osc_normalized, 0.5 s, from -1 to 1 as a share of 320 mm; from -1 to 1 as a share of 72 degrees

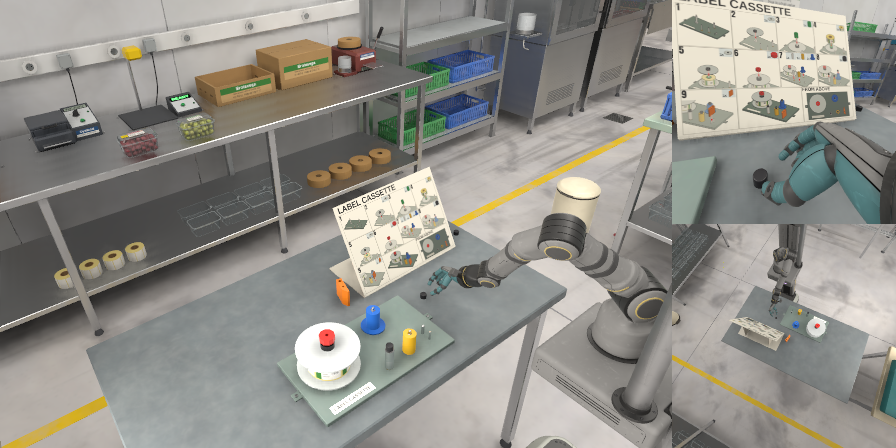R 544 172 37, 37 54 -75, 82 -57 0, 20, tips 13 16 104, 13 62 105, 5 36 62. Base. Camera -258 1069 1062, 69 -47 -55, -59 -81 -4

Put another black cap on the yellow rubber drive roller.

[0.024, 0.033, -0.047, 0.000, 0.000, 0.000, 0.50, 0.000, 0.000, 0.000, 0.000, 0.000, 0.000, 0.000, 0.000, 0.000, 0.000, 0.000, 0.000]
